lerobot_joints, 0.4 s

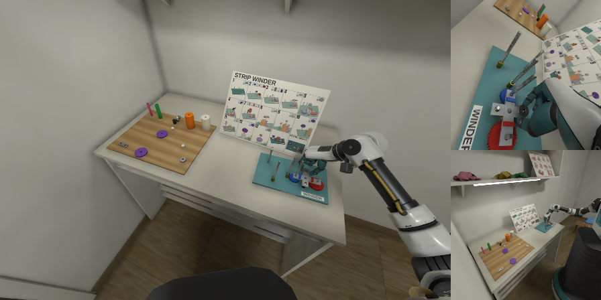R joints 12 54 104 74 -75 -30, 463 -393 51, -1 0 -100, 75 66 -1, 9, tips 15 31 124, 16 66 125, 7 43 71, -10 41 63, -21 40 57. Torso joints 317. Base. Head -8 43. Camera 101 -17 598, 68 -10 -72, -14 -99 0
{"j1.pos": 11.9, "j2.pos": 53.7, "j3.pos": 103.8, "j4.pos": 74.2, "j5.pos": -74.8, "j6.pos": -29.7, "grip.pos": 9, "thumb_x.pos": 14.7, "thumb_y.pos": 30.7, "thumb_z.pos": 123.9, "index_x.pos": 15.6, "index_y.pos": 65.8, "index_z.pos": 125.3, "middle_x.pos": 6.6, "middle_y.pos": 43.2, "middle_z.pos": 71.4, "ring_x.pos": -9.9, "ring_y.pos": 40.5, "ring_z.pos": 63.4, "little_x.pos": -21.1, "little_y.pos": 39.5, "little_z.pos": 57.4, "t1.pos": 317.3, "forward.pos": 0.0, "left.pos": 0.0, "turn_left.pos": 0.0, "pan.pos": -8.1, "tilt.pos": 43.1}

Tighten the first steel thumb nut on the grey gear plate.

{"j1.pos": 4.0, "j2.pos": 46.6, "j3.pos": 116.1, "j4.pos": 37.2, "j5.pos": -73.8, "j6.pos": 20.4, "grip.pos": 0, "thumb_x.pos": 16.1, "thumb_y.pos": 44.9, "thumb_z.pos": 119.5, "index_x.pos": 17.6, "index_y.pos": 47.8, "index_z.pos": 119.3, "middle_x.pos": 6.6, "middle_y.pos": 43.3, "middle_z.pos": 66.8, "ring_x.pos": -9.8, "ring_y.pos": 40.4, "ring_z.pos": 58.9, "little_x.pos": -20.7, "little_y.pos": 39.5, "little_z.pos": 54.0, "t1.pos": 317.3, "forward.pos": -0.2, "left.pos": -0.1, "turn_left.pos": 0.0, "pan.pos": -8.1, "tilt.pos": 43.1}
